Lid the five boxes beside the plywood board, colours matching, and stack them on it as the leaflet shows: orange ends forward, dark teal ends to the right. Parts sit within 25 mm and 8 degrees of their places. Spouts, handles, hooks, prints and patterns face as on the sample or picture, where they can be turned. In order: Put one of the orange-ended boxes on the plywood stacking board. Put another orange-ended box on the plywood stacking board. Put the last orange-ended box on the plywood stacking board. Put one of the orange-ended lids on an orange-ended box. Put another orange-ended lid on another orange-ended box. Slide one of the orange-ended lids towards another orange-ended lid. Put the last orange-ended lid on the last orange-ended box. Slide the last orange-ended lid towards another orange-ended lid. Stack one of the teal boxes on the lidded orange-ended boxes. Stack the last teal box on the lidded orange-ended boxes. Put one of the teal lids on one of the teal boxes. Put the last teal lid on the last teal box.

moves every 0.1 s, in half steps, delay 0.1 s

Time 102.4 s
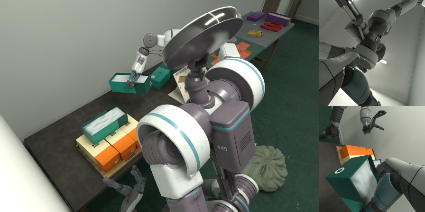C545 R459705509453588510485504401102t526497654i531624654m506616655e595663537 L462703351448419527415553497119t521514652i530370654m506370654e545724263

R488468375500448507500e442508505
R488474375500448507500e433512504
R488478375499448509500e425514501
R487484374499448509500e417516498
R486494376497448508500e411520494
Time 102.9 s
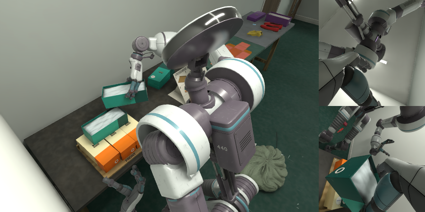C545 R455699476448584488531505405102t526497654i531624654m506616655e577665538 L462703351448419527415553497119t521514652i530370654m506370654e545724263

R486504376497448508500e402524489
R487524381497450508500e404534482
R488544387496452507500e408546476
R490568402497458505500e420552472
R490588420497466505500e438556471
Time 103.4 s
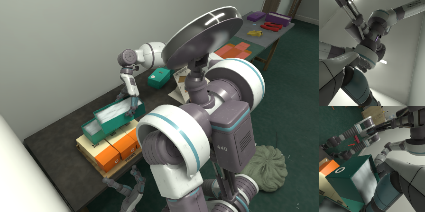C545 R452707445453581464568507427102t526497654i531624654m506616655e554675533 L462703351448419527415553497119t521514652i530370654m506370654e545724263

R494602443498476503500e463558473
R497604465496486502500e483558475
R499588483499492502500e498542482
R502566494e503530488
R501542498e504518493
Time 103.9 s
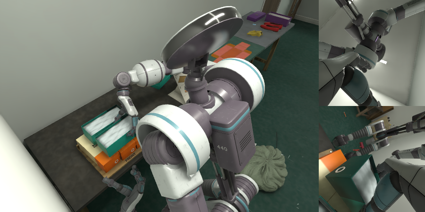C545 R451731436457579457577507436102t527497654i531624654m506616655e548687527 L462703351449419527415553497119t521514652i530370654m506370654e545724263

R503532499e505514496
R500520500e504508498
R502514501e503506499
R500506500e501504498
Re500502500
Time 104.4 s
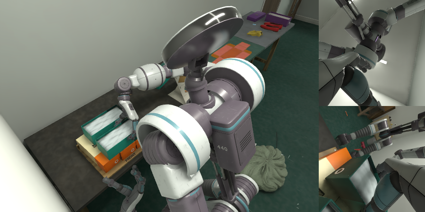C545 R451736436457579457577507436102t525497654i531624654m505616654e549690526 L463703351448419527415553497119t521514652i530370654m506370654e545724263

Rt501508502
Rt501508501i501500499
hold
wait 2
Rt501507501m501493500
Rt500503501m500497500
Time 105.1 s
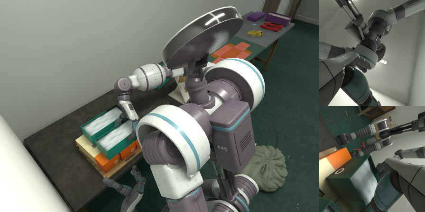C545 R451736436457579457577507436102t525497654i532624653m505616654e549690526 L463703351448419527415553497119t521514652i530370654m506370654e545724263

R500502500t500499500m500501500
Ri500501500
R500500500m500501500
R500494500t501500500i500502500m500501500
R500474500t500499500i500502500m500502500
R502452504500502500500t500494499i500505500m500507500
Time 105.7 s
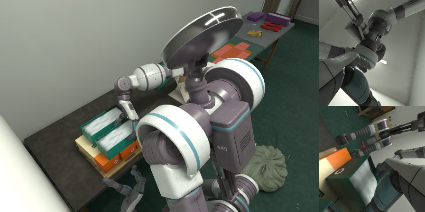C545 R451734436457579457577507436107t525495654i532626653m505618654e549689527 L462703351448419527415553497119t521514652i530370654m506370654e545724263

R508428520501512498500t498490497i499505500m501511500e517460521
R516416544505524496500t497488496i499506499m501513499e540444531
R526430577508540491500t497488494i499507497m501512497e571440534
R534460601514552485500i499505497m500508496e592444534
R538490613515560481500e601452528
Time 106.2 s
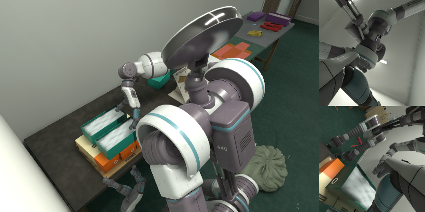C545 R456718451453584475557508418119t522480648i531635650m506635652e562676534 L462703351449419527415553497119t521514652i530370654m506370654e545724263

R537506615516562479500t502499500m500502499e597458520
R534516616513562480500t502501501e589466513
R533522617510562480500t502501501e584470507
R536528617506562480500t498501500e582478503
R533524617503560485500e580480498
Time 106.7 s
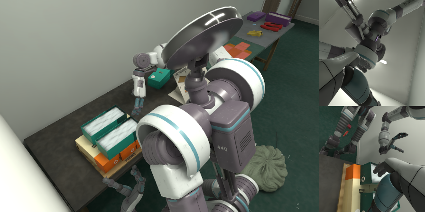C545 R466722483465593508507511401119t523480648i530636649m506637651e585668537 L462703351449419527415553497119t521514652i530370654m506370654e545724263

R535526618499560490500e583484494
R534526620499560494500e585486491
R536530620496558499500e585490487
R535526621495558504500e586490482
R537526622496558507500e582490480
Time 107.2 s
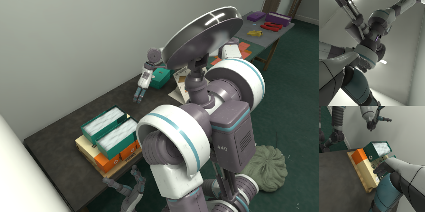C545 R475730515477595520455508411119t521480648i530636649m506637651e607664534 L462703351449419527415553497119t521514652i530370654m506370654e545724263

R536528620495558508500e575490480
R535528621493558510500e568490480
R535528621493556510500e558494481
R535526621495556508500e543490485
R535528621492558505500
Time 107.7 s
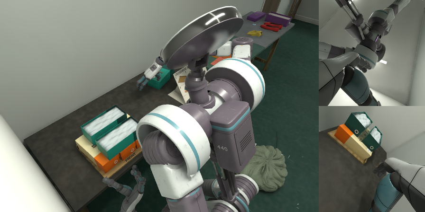C545 R485737546483596524417499445119t521480648i530636649m506637651e622662530 L463703351448419527415553497119t521514652i530370654m506370654e545724263

R532526623489560502500
R532528623488558500500
R532528623485558497500
R533530625483560496500
R532530626481560497500e475506510
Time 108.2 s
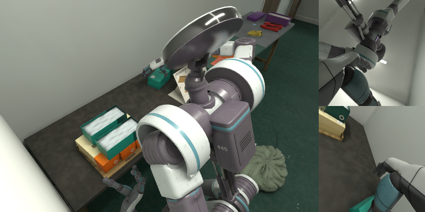C545 R494744578496599516400496496119t521480648i530636649m506637651e623663529 L463703351448419527415553497119t521514652i530370654m506370654e545724263

R530530625481558497500e466506511
R529530620482556498500e465510510
R528532607486552500500e465514510
R523530585492540502500
R515524560496528502500
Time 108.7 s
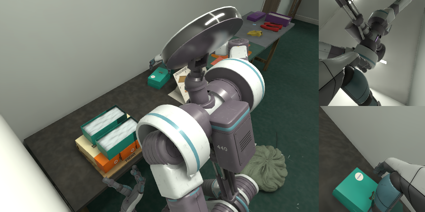C545 R503752606500600500409500542119t521480648i530636649m506637651e615666532 L462703351448419527415553497119t521514652i530370654m506370654e545724263

R506514530499514502500
hold
R497500498503500499500
hold
hold
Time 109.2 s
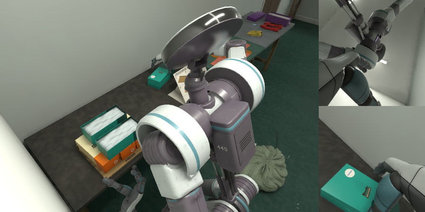C545 R504754610500600500412500548119t521480648i530636649m506637651e613667532 L462703351448419527415553497119t521514652i530370654m506370654e545724263

R502514497
R506526494
R506532494
R503528499
R500520500
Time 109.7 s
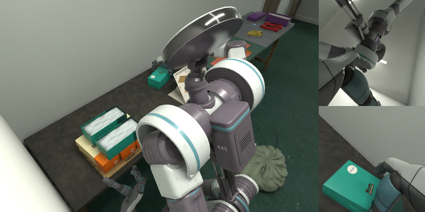C545 R505759609500600500412499548119t521480648i530636649m506637651e613669532 L463703351448419527415553497119t521514652i530370654m506370654e545724263

R500512500
R500504500
hold
hold
Rt500509503i500496502m500493502
Rt501509504i500491503m500492502
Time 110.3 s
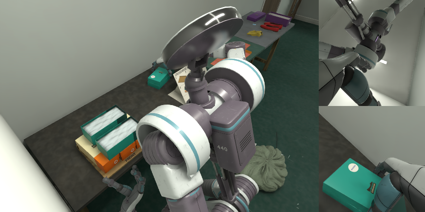C545 R505761609500600500412500548119t521481649i530636650m506636651e613670532 L463703351448419527415553497119t521514652i530370654m506370654e545724263

Rt501509504i500491503m500492502
Rt502514504i500491503m500493502
Rt502512503i500491502m500493501
Rt502512503i500491502m500495501
Rt502515502i500493501
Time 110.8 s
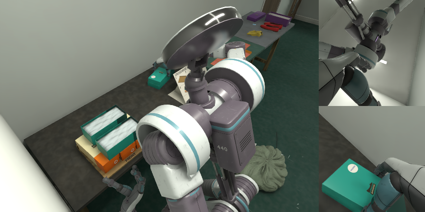C545 R505761609500600500412500548107t523496654i530623654m506624654e613670532 L463703351448419527415553497119t521514652i530370654m506370654e545724263

Rt503517502i500491502m500496501
Rt502517502m499495502
Rm499493502
Rm499492501
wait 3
R502502501
hold
hold
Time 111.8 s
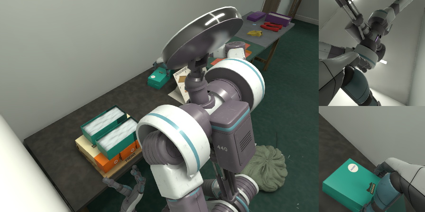C545 R505761610500600500412499547104t525499655i530624654m505623655e613670532 L463703351448419527415553497119t521514652i530370654m506370654e545724263

hold
R499482494
R494462487
R487448480
R483452472499502497500
R487470480
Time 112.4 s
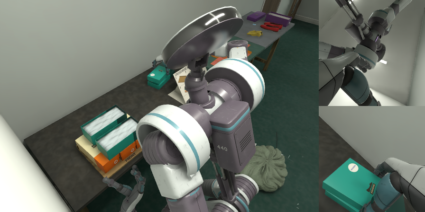C545 R503752606500600501412500548104t525499655i530624654m505623655e616666531 L463703351449419527415553497119t521514652i530370654m506370654e545724263

R495490492
hold
R500500500
R498496496e499492502
R489482483e504486501
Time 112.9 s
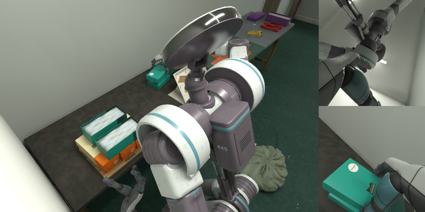C545 R502751604501600500413501548104t526499655i530624654m505623655e616665532 L463703351449419527415553497119t521514652i530370654m506370654e545724263

R480468465e510482499
R467460438500502500500
R454456417499504497500
R445456402499506497500
R439458396499506497500
